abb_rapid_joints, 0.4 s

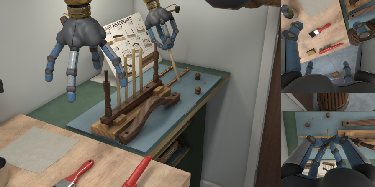R joints -34 88 100 96 78 98 94, 603 -324 216, -37 14 -92, 86 44 -28, 6, tips 0 -13 176, 13 -1 176, 1 12 177, -12 1 176. L joints 54 102 -95 88 -78 85 -57, 746 382 350, 0 0 -100, 0 -100 0, 195, tips 0 110 179, 110 0 179, 0 -110 179, -110 0 179. Torso joints 454. Base. Camera 399 1294 777, 18 -88 -44, -98 -20 -1
T_ROB_R: MoveAbsJ [-34.2,88.1,99.7,95.8,77.8,97.9,93.6], vmax, fine, tool0;
T_ROB_R: g_MoveTo 5.6;
T_ROB_R: Set_thumb [0.0,-12.8,176.4];
T_ROB_R: Set_index [13.0,-0.6,176.1];
T_ROB_R: Set_middle [1.0,12.3,176.9];
T_ROB_R: Set_ring [-12.3,0.8,175.8];
T_ROB_L: MoveAbsJ [54.0,102.2,-95.3,88.0,-77.7,85.1,-57.0], vmax, fine, tool0;
T_ROB_L: g_MoveTo 195.4;
T_ROB_L: Set_thumb [0.0,109.7,178.8];
T_ROB_L: Set_index [109.8,0.0,178.8];
T_ROB_L: Set_middle [0.0,-109.8,178.8];
T_ROB_L: Set_ring [-109.8,0.0,178.8];
Set_torso [453.7];
Set_base [0.0,0.0,0.0];

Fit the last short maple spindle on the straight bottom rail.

T_ROB_R: MoveAbsJ [-44.5,92.8,95.3,104.2,77.8,97.3,95.7], vmax, fine, tool0;
T_ROB_R: g_MoveTo 0.4;
T_ROB_R: Set_thumb [0.0,8.7,161.3];
T_ROB_R: Set_index [-17.9,0.4,152.9];
T_ROB_R: Set_middle [-0.2,-19.6,152.5];
T_ROB_R: Set_ring [18.2,0.3,152.6];
T_ROB_L: MoveAbsJ [53.9,102.2,-95.3,88.0,-77.7,85.1,-57.0], vmax, fine, tool0;
Set_base [0.0,0.1,0.0];
